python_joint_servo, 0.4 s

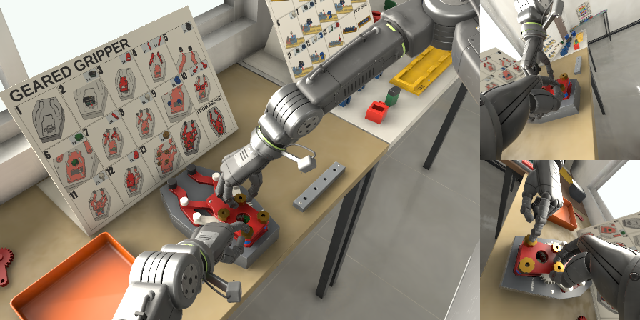R joints 112 43 -127 114 84 -30 19, 486 -95 77, -1 -2 -100, 59 81 -2, 15, tips 14 26 104, 20 53 105, 5 55 104, -8 33 50, -18 34 44. L joints 69 46 -84 114 90 -38 -3, 428 7 65, -15 -30 -94, -39 89 -22, 0, tips 27 -65 79, 24 -93 101, 4 -33 53, -8 -32 49, -19 -32 46. Torso joints 606. Base. Camera 200 315 701, 40 -57 -72, -81 -59 1
right.servo_j([1.958, 0.750, -2.217, 1.993, 1.468, -0.519, 0.340])
right.gripper.move(0.015)
right.move_thumb(0.014, 0.026, 0.104)
right.move_index(0.020, 0.053, 0.105)
right.move_middle(0.005, 0.055, 0.104)
right.move_ring(-0.008, 0.033, 0.050)
right.move_little(-0.018, 0.034, 0.044)
left.servo_j([1.212, 0.797, -1.460, 1.996, 1.574, -0.671, -0.050])
left.gripper.move(0.000)
left.move_thumb(0.027, -0.065, 0.079)
left.move_index(0.024, -0.093, 0.101)
left.move_middle(0.004, -0.033, 0.053)
left.move_ring(-0.008, -0.032, 0.049)
left.move_little(-0.019, -0.032, 0.046)
torso.move(0.606)
base.move(0.000, 0.000, 0.000)

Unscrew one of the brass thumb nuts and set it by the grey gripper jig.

right.servo_j([1.631, 0.696, -1.815, 1.587, 2.222, -1.053, -1.193])
right.gripper.move(0.000)
right.move_thumb(0.012, 0.035, 0.101)
right.move_index(0.019, 0.050, 0.103)
right.move_middle(0.005, 0.049, 0.103)
right.move_ring(-0.008, 0.034, 0.048)
right.move_little(-0.018, 0.034, 0.043)
left.servo_j([1.213, 0.793, -1.464, 1.988, 1.572, -0.679, -0.047])
left.move_index(0.022, -0.084, 0.104)
left.move_ring(-0.008, -0.032, 0.050)
left.move_little(-0.018, -0.032, 0.046)
